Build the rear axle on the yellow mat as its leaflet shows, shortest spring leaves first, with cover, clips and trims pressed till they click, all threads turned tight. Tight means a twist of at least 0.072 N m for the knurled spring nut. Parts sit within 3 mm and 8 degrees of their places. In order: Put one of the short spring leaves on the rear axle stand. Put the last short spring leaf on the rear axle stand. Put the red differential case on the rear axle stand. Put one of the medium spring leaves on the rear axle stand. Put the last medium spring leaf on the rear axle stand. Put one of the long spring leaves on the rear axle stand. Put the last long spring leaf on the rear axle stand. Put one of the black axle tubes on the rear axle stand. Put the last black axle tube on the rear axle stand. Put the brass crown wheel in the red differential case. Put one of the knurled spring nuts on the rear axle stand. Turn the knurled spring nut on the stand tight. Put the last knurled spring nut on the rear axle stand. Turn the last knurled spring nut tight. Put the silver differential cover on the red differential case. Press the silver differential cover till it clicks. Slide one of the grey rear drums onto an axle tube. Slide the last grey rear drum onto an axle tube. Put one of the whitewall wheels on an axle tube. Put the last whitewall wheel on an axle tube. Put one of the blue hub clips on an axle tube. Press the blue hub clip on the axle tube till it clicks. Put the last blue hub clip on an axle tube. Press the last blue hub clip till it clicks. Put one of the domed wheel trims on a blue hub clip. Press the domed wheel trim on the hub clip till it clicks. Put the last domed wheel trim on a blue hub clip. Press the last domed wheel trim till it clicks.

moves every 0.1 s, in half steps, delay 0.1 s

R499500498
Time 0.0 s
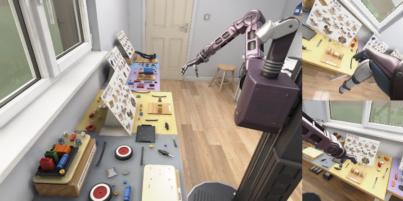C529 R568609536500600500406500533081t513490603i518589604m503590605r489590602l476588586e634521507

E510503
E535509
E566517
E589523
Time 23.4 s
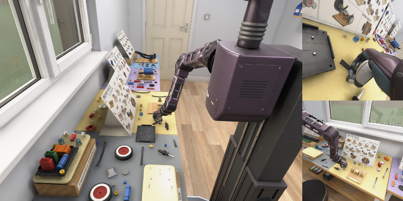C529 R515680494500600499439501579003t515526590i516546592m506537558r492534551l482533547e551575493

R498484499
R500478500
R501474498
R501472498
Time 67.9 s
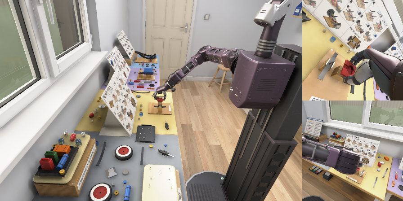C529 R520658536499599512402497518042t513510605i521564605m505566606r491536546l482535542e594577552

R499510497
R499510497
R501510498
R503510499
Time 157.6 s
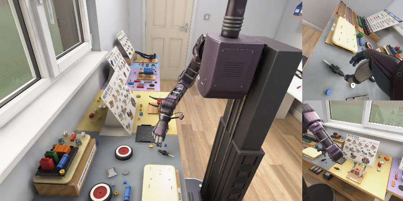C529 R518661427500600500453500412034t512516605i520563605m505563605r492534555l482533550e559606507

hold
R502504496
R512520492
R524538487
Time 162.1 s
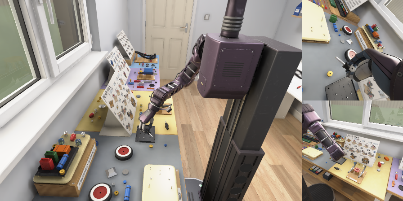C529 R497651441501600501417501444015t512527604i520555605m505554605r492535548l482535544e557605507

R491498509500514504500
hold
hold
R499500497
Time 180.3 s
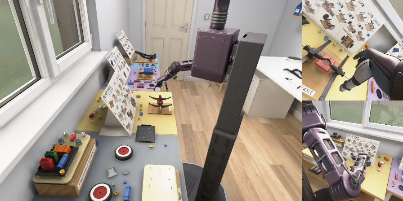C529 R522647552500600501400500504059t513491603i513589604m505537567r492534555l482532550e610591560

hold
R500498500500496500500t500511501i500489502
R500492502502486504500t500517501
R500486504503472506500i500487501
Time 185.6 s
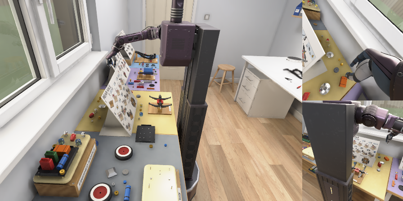C529 R428615579513599492410508457011t513523604i513556605m505536562r492534555l482533550e503560621

hold
R501500498
R501508498e500508500
R501520498e500520500
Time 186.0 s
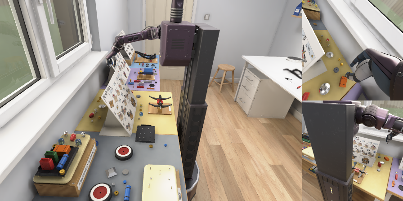C529 R429615579513599492410508457011t513523604i513556605m505536562r492534555l482533550e503561621

R501530498e500532500
R501540498e500540500
R499550497e500546500
R499552497e500548500
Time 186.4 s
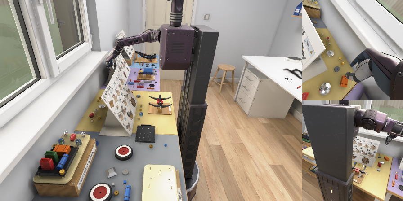C529 R429623579513599492410508457011t513523604i513556605m505536562r492534555l482533550e503569621

R501548498e500546500
R502548497e500548500
R502546497e500546500
R501544498e500544500
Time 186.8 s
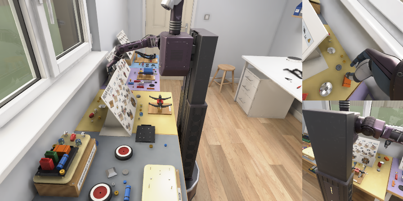C529 R429634579513599492410508457011t513523604i513556605m505536562r492534555l482533550e503579621

R501542498e502544501
R501544498e500546500
R501548498e500546500
R501544498e500544500
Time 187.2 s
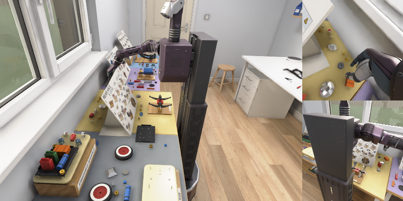C529 R429643579513599492410508457011t513523604i513556605m505536562r492534555l482533550e503589621

R501542498e500544500
R501542498e500544500
R501544498e500544500
R501540498e500542500
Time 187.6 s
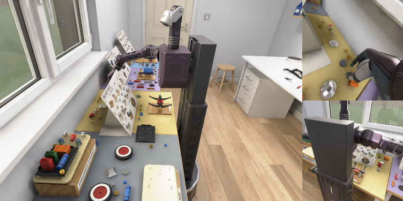C529 R429653579513599492410508457011t513523604i513556605m505536562r492534555l482533550e503598621

R501530498e502538501
R501516498e502524501
hold
hold
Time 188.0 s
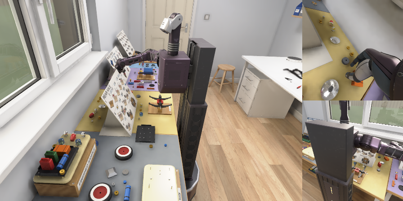C529 R429658579513599492410508457011t513523604i513556605m505536562r492534555l482533550e503604621

hold
hold
R477502492499500502500
R452504487500500504500
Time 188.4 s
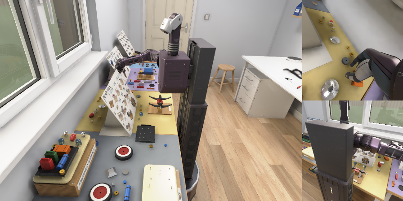C529 R428658579513599492410508457011t513523604i513556605m505536562r492534555l482533550e502605621

R431506480503506506500
R424506476509514509500
R431506475512524511500
R444504478512532511500
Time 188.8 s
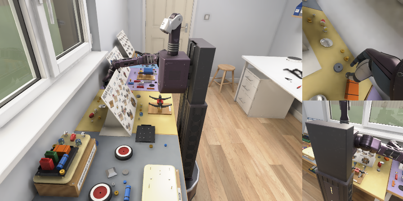C529 R414660575508600495407505463011t513523604i513556605m505536562r492534555l482533550e492614614

R461502483509532512500
R475502488506526510500
R489502491503514506500
hold
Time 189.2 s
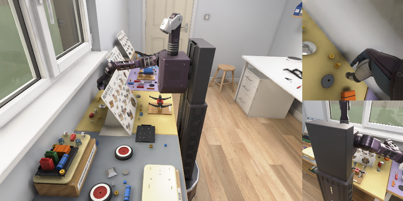C529 R406660573500600499402500482011t513523604i513556605m505536562r492534555l482533550e488617610

hold
hold
R495518481501500498500
R489536466
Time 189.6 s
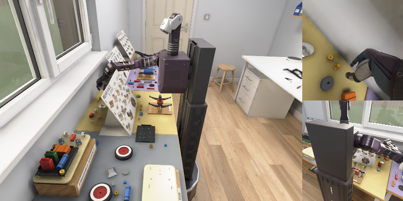C529 R405661572500600500401500483011t513523604i513556605m505536562r492534555l482533550e487618609

R486544463
R491544472
R497542485
R501536494
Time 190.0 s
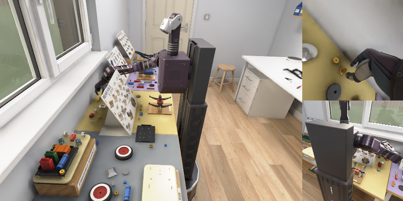C529 R403670566501600500401501483011t513523604i513556605m505536562r492534555l482533550e484624603

R503522499
hold
hold
Rt500505500i500496500
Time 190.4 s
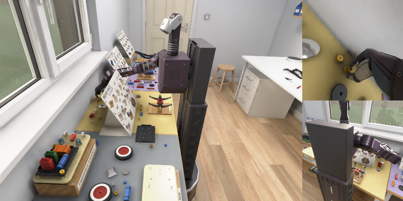C529 R403674566501600500401501483011t513523604i513556605m505536562r492534555l482533550e485625603

R501498498
Rt500505500i500495500
Rt500504500i500495500
Rt500504500i500495500
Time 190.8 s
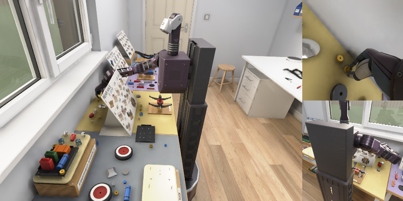C529 R403674566501600500401501483003t513528604i513551606m505536562r492534555l482533550e485625603

Rt500504500i500498500
Rt501503499i501496499
Rt501508497i502491497m500500498r500500498l500500498
Rm500500497
Rt500510497i501490497r500500497l501500498
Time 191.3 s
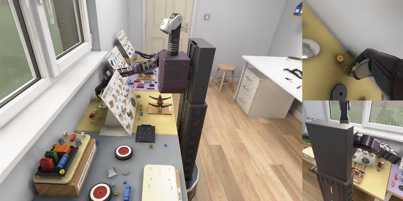C529 R403674566501600500401501483001t513529604i514550606m505536561r492534554l482533549e485625603

Rm500500497l501501498
Rt501509497r500500498
Rm500500497r500500498l500500498
R501498498
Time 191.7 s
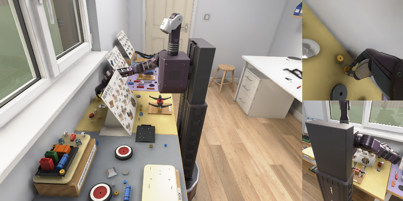C529 R403674566501600500401501483001t513530604i513549606m505537558r492534552l483533547e485625603

R501494498m500500497r500500498l500500498
R501486498
R501480498m500500498r500500498l500501498
R501476498
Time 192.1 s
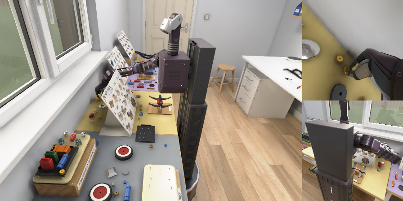C529 R403672566501600500401501483001t513530604i513549606m505537555r492534550l482533545e484624603

R501472498m500501498r500501498
R501470498
R503466499
R501464498
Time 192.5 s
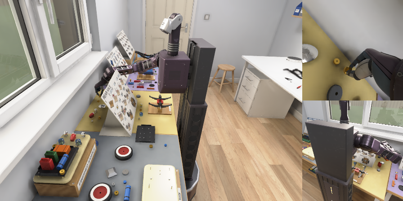C529 R403667566501600500401501483001t513530604i513549606m505538553r492535548l482534543e484622604

R501476498
Rr499501499l500501499
hold
hold
R507488520502498501500
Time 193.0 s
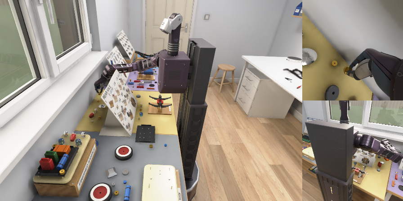C529 R403663566501600500401501483001t513530604i513549606m505538553r491535547l482535543e484621605

R515478543504496500500e519470531
R528468566506494501500
R538462580509494505500
R551462590509496505500
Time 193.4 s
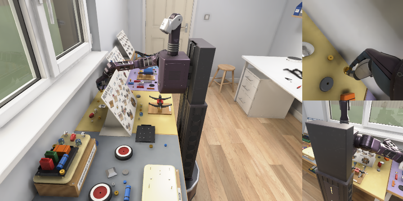C529 R407658576499600504402500480001t513530604i513549606m505538553r491535547l482535543e491613613

R560468593507496504500
R563478588501496503500
R558488576495496502500
R548496558493496501500
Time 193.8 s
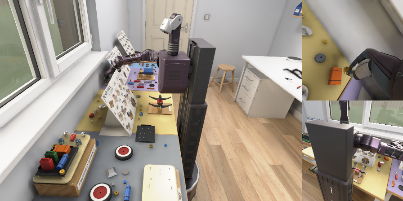C529 R419653596496600506403497477001t513530604i513549606m505538553r491535547l482535543e507598624

R534502537
R518504517498498499500
R507502504
hold
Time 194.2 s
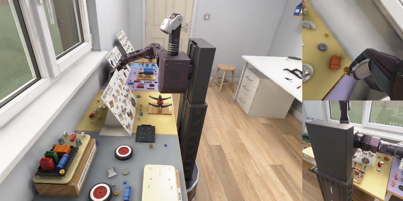C529 R425653603496600503403496475001t513530604i513549606m506538553r491535547l482535543e511592625

hold
hold
B495502499
B487506498
B477510496
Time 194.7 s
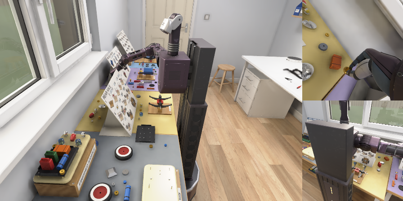C529 R426654603496600503403497475001t513530604i513549606m505538553r491535547l482535543e514592624

B468513494
B460516492
B453520491
B448523490
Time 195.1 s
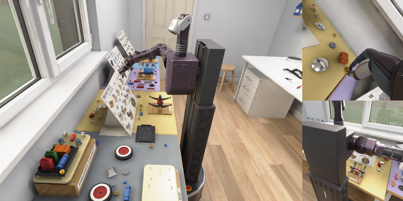C529 R444653600496600503403497477001t513530604i513549606m505538553r491535547l482535543e534592619

B442525489
B440525488
B438526488
B437527488
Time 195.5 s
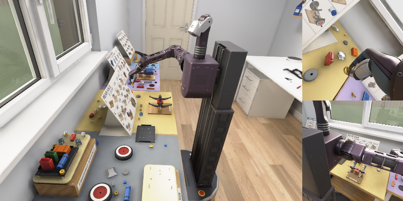C529 R473653594496600504402497481001t513530604i513549606m505538553r491535547l482535543e564592610

B439526489
B442525489
B445523489
B452520490
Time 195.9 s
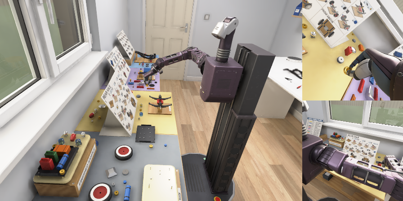C529 R503653586496600504401497484001t513530604i513549606m505538553r491535547l482535543e594592600

B457518492
Ri502490496r500501500 B466515494
R496500498 B474511495
B484507497
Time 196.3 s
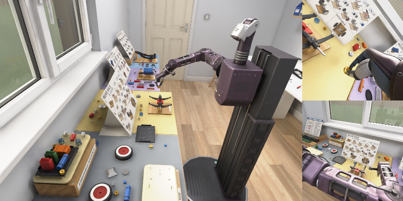C529 R523653581496600504401496486001t513530604i513549605m505538553r491536547l482535543e611592594

B493503499
hold
hold
R495488476498490495500
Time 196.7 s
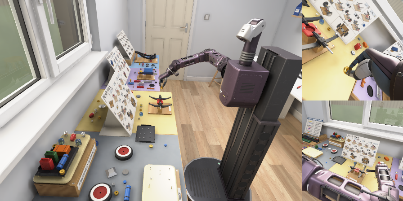C529 R525653581496600504401497487001t513529604i514549605m505538553r491536547l482535543e613592593

R494476452495478491500
R488470424492466492500
R483472404492456494500
R485484390494452498500
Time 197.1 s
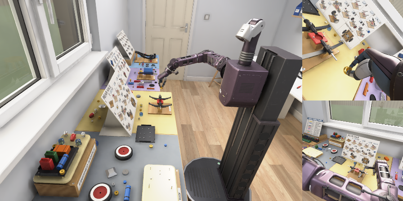C529 R523648569501600499405500469001t513529604i514549605m505538553r491536547l482535543e608598592

R487498384497452501500
R494514389499458502500
R499528402501466503500
R502530427503476503500
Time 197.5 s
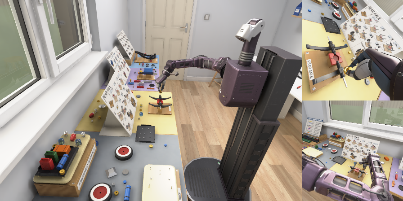C529 R521649546501600498420500440001t513529604i514549605m505538553r491536547l482535543e598608588

R504526450504484502500
R504514476502492501500
hold
R501500498
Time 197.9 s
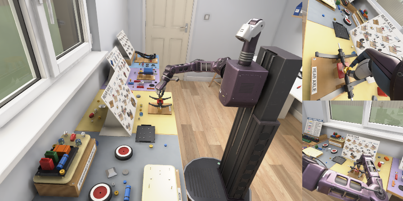C529 R521654538500600500427500432001t513529604i514549605m506538553r491536547l482535543e596611586

hold
hold
R500502494500498500500
R498502490
R496504488501498503500
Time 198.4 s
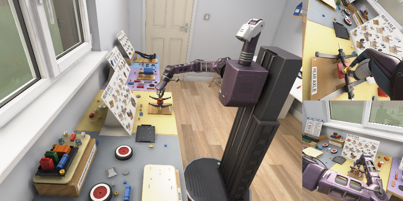C529 R521654537500600500427500431001t513529604i514549605m505538553r491536547l482535543e595612585

R497506492501498503500
R500510496
R501510498
R501510498
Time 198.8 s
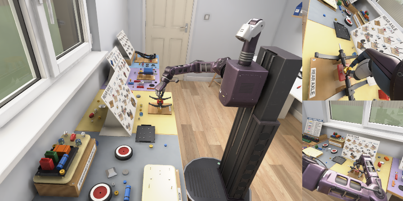C529 R521656536499600500428499431001t513529604i514549605m505538553r491536547l482535543e595613585

R501510498
R501510498
R501510498t502509498i501491497
R501508498
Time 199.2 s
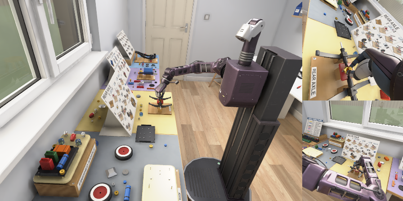C529 R521658536499600500428499431001t513529604i514549605m505538553r491536547l482535543e595614585

R501504498
R501498498
hold
R501500498
